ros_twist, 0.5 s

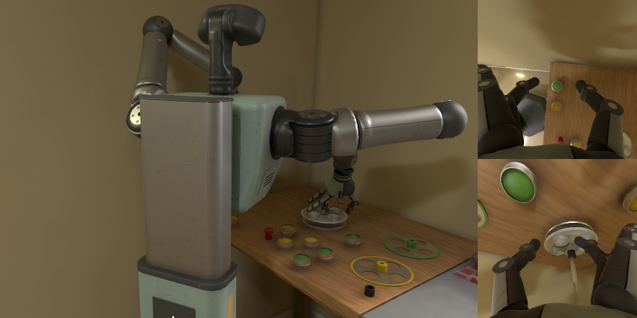R 509 -230 108, 41 12 -91, -27 96 1, 56, tips 0 -38 145, 23 100 132, 0 36 146, -23 99 133. L 498 277 299, 24 44 -87, 87 -49 0, 59, tips 0 40 145, 23 -101 131, 0 -38 147, -23 -102 129. Base. Camera -836 -468 582, 88 41 -22, 42 -91 1

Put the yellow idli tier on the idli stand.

right_twist: {linear: {x: -0.163, y: -0.156, z: -0.032}, angular: {x: -0.14, y: 0.40, z: 0.19}}
right_gripper: {position: 0.056}
right_thumb: {thumb_x: 0.000, thumb_y: 0.000, thumb_z: 0.000}
right_index: {index_x: 0.000, index_y: 0.000, index_z: 0.000}
right_middle: {middle_x: 0.000, middle_y: 0.000, middle_z: 0.000}
right_ring: {ring_x: 0.000, ring_y: 0.000, ring_z: 0.000}
left_twist: {linear: {x: 0.000, y: -0.001, z: 0.000}, angular: {x: 0.00, y: 0.00, z: 0.00}}
left_gripper: {position: 0.060}
left_thumb: {thumb_x: 0.000, thumb_y: 0.000, thumb_z: 0.000}
left_index: {index_x: 0.000, index_y: 0.000, index_z: 0.000}
left_middle: {middle_x: 0.000, middle_y: 0.000, middle_z: 0.000}
left_ring: {ring_x: 0.000, ring_y: 0.000, ring_z: 0.000}
cmd_vel: {linear: {x: 0.000, y: 0.000}, angular: {z: 0.000}}
